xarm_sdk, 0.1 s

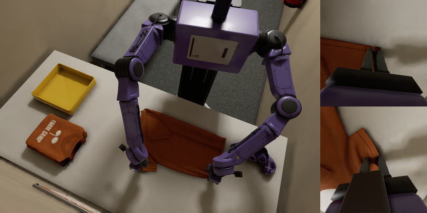R 600 -230 15, 0 0 -100, 98 -21 0, 27. L 581 122 15, 0 0 -100, 98 -21 0, 12. Base. Camera 850 -105 1093, -48 -7 -87, -19 98 2
right.set_servo_cartesian([600.3, -229.8, 14.6, 179.9, 0.2, 78.1])
right.set_gripper_position(244)
left.set_servo_cartesian([580.9, 121.6, 14.6, 180.0, 0.0, 77.7])
left.set_gripper_position(111)
base.move(0.0, 0.0, 0.0)

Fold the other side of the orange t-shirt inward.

right.set_servo_cartesian([595.3, -230.0, 10.4, 179.9, 0.2, 78.1])
right.set_gripper_position(153)
left.set_servo_cartesian([576.5, 123.6, 10.4, 180.0, 0.0, 77.8])
left.set_gripper_position(57)
